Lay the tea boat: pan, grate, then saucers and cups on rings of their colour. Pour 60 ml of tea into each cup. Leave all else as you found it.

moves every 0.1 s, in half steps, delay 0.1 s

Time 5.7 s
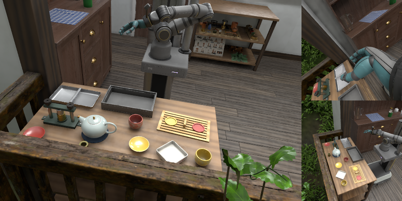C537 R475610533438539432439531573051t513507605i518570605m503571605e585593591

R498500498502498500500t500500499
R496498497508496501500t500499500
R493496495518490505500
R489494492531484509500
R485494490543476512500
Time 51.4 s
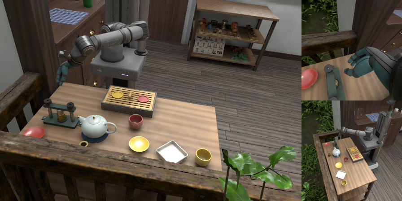C537 R411647466473584453446527579019t513523604i518555605m504555605e494604527

R496504475498538475500
R496504475496538475500
R498504475496538475500
R497504477494538475500
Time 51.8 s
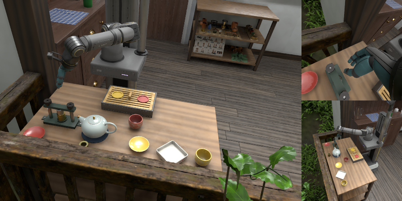C537 R410648461475587458471535589019t513523604i518555605m504555605e483604519

R498504475491540476500
R498504475489540476500
R498504475489538478500
R499504478487538478500
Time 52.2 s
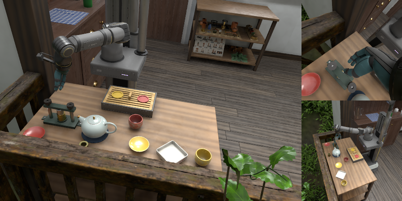C537 R410649457478589459499542591019t513523604i518555605m504555605e472604515

R499504478485538480500
R500504476485540480500
R498506473485538482500
R498506473483538481500
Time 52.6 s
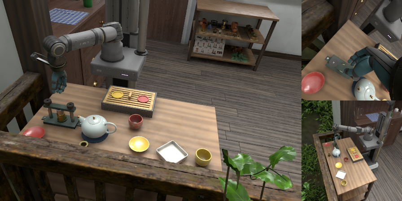C537 R410650452478588457526548584019t513523604i518555605m504555605e463603513

R498506473480538483500
R498504471480540483500
R498504471480540485500
R498504469480538487500
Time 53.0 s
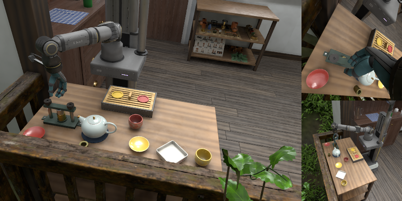C537 R410651447476585452551553568019t513523604i518555605m504555605e457603512

R497506467478538487500
R495510463477538489500
R492518456477540491500
R491534452477540493500
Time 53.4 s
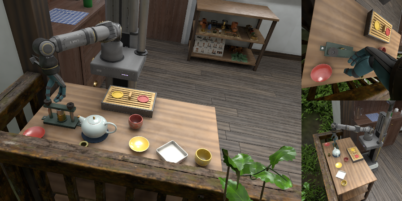C537 R409652441470580448569556546019t513523604i518555605m504555605e455603512

R490552446477538495500
R488574444476536497500
R488586444478532497500
R488588456484524498500
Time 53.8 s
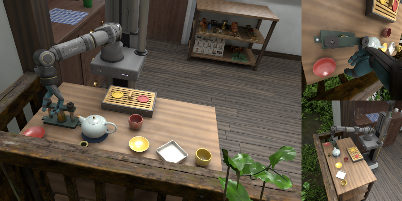C537 R407662431460573445579558520019t513523604i518555605m504555605e454607511

R492578471490516499500
R496558485
R499536494
R500518498498500500500
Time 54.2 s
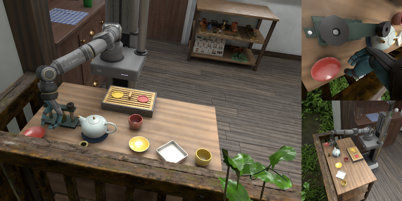C537 R405675426455571445581559509019t513523604i518555605m504555605e452615509

hold
hold
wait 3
R500498502
R502498502
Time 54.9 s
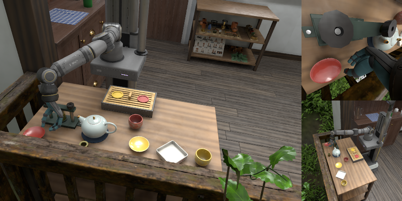C537 R405677426455570445581559509019t513523604i518555605m504555605e452616509

hold
hold
hold
R496504499
R494512499502500500500
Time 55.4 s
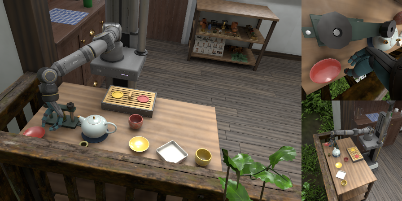C537 R406677426455570445581559509019t513523604i518555605m504555605e453616509

R488522496504500501500
R484530496506502501500
R480534495506502501500
R482532495
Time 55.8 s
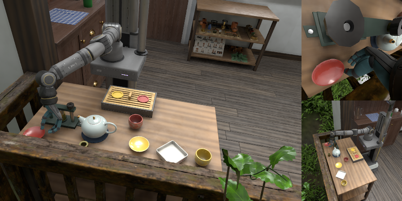C537 R404681425454571447580559510019t513523604i518555605m504555605e450619508

R484526496502500500500
R488518498
hold
hold
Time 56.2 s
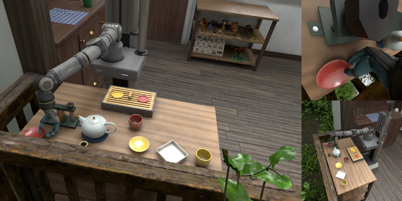C537 R401686425454572448580559510019t513523604i518555605m504555605e444623509

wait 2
R498500500
hold
Re492492501
Re488482502
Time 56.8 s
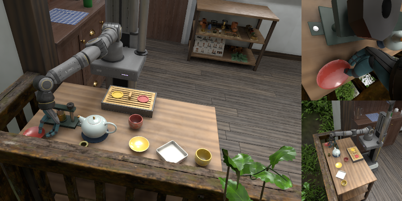C537 R401686425454572448580559510019t513523604i518554605m504555605e444623509

Rt500503500i500499500m500498500
R498502500t500505500i500497500m500496500
R498506500t500505500i500496500m500495500
R498508500t500505500i500496500m500495500
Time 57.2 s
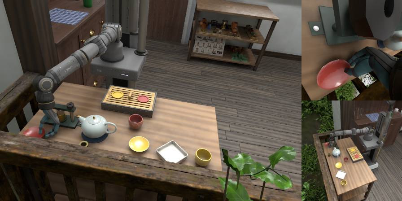C537 R401686424454572448580559510013t513526604i518552605m504553605e443621509

R500508502t500504500i500497500m500495500
Rt500504500i500497501m500495500
Ri500498501m500495500
R498502500t500499500i500497501m500495500
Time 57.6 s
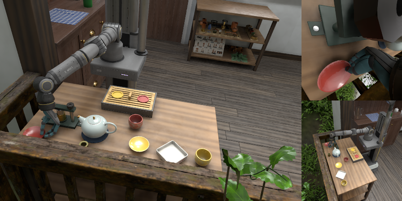C537 R401687425454572448580559510003t513531605i517546605m504547605e443622509

R498500500t500501500m500499500
R498492500t501507498i500499499m500500499
R498480500t501512496i500498498m500500498
R500460500t501509497i500498498m500498499
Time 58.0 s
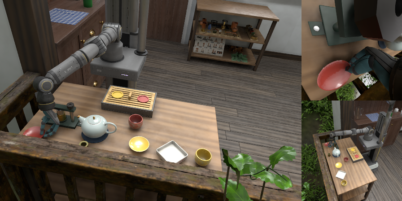C537 R401686425454572448580559510000t513532604i517544605m504546605e443622509

R500442500t501505499m500497499
R500430500i500496499
R500424500t500504499
R504422503t500505498m500499500
